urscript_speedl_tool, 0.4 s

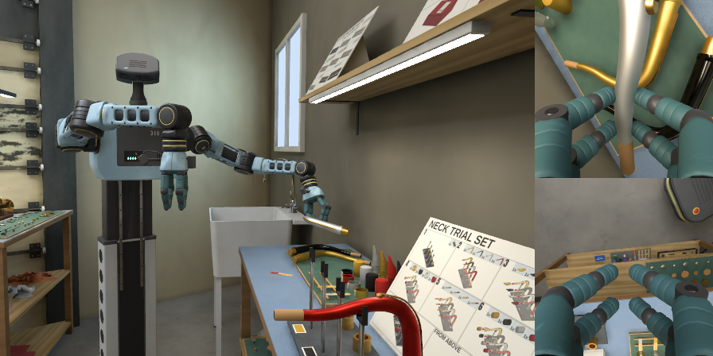R -236 142 1028, 0 100 0, -5 0 100, 9, tips 19 -13 131, 19 12 131, -19 13 131, -19 -13 131. L 211 275 1583, 24 89 -39, -80 41 44, 12, tips 18 15 129, 19 -13 130, -19 -13 129, -19 14 129. Base. Camera 427, 0 7 100, 100 -1 0

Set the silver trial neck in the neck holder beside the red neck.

speedl(in_tool([0.000, 0.000, 0.000, 0.00, 0.00, 0.00]), a=5) # right
rq_move(235) # right
set_thumb([0.000, 0.000, 0.000]) # right
set_index([0.000, 0.000, 0.000]) # right
set_middle([0.000, 0.000, 0.000]) # right
set_ring([0.000, 0.000, 0.000]) # right
speedl(in_tool([0.000, 0.000, 0.000, 0.00, 0.00, 0.00]), a=5) # left
rq_move(255) # left
set_thumb([0.000, 0.000, 0.000]) # left
set_index([0.000, 0.000, 0.000]) # left
set_middle([0.000, 0.000, 0.000]) # left
set_ring([0.000, 0.000, 0.000]) # left
set_base([0.226, -0.209, 0.182])
